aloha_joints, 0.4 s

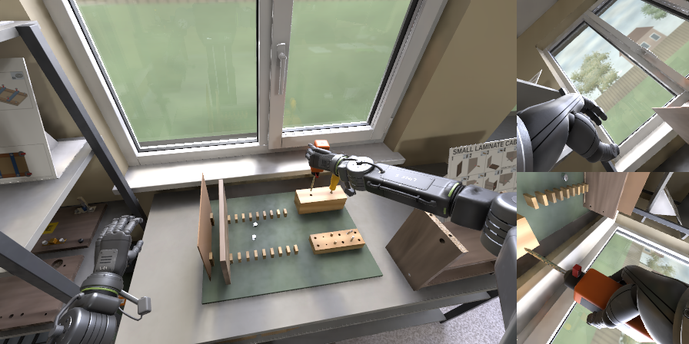R joints 69 56 -91 82 -23 -8 27, 693 -309 1008, 89 -31 -35, 31 95 -4, 28, tips 13 16 106, 22 66 109, 4 48 100, -10 47 98, -28 70 93. L joints -22 31 -6 134 -36 -24 60, 461 219 1025, 81 -7 -58, -57 5 -82, 40, tips 13 -12 104, 18 -66 105, 3 -65 105, -11 -66 102, -23 -68 91. Torso joints 797. Base. Head -9 42. Camera 137 -14 1474, 73 -12 -67, -16 -99 0
[-0.392, 0.549, -0.113, 2.345, -0.627, -0.425, 1.039, 0.50, 0.013, -0.012, 0.104, 0.018, -0.066, 0.105, 0.003, -0.065, 0.105, -0.011, -0.066, 0.102, -0.023, -0.068, 0.091, 1.212, 0.978, -1.589, 1.432, -0.407, -0.131, 0.477, 0.35, 0.013, 0.016, 0.106, 0.022, 0.066, 0.109, 0.004, 0.048, 0.100, -0.010, 0.047, 0.098, -0.028, 0.070, 0.093, 0.797, 0.000, 0.000, 0.000, -0.158, 0.734]

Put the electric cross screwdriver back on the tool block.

[-0.394, 0.547, -0.111, 2.345, -0.628, -0.423, 1.040, 0.50, 0.012, -0.013, 0.104, 0.018, -0.066, 0.105, 0.003, -0.066, 0.105, -0.011, -0.067, 0.102, -0.023, -0.068, 0.091, 1.115, 0.927, -1.472, 1.316, -0.470, -0.051, 0.481, 0.17, 0.011, 0.041, 0.102, 0.020, 0.050, 0.108, 0.004, 0.035, 0.092, -0.009, 0.036, 0.092, -0.028, 0.071, 0.093, 0.798, 0.000, 0.000, 0.000, -0.157, 0.733]
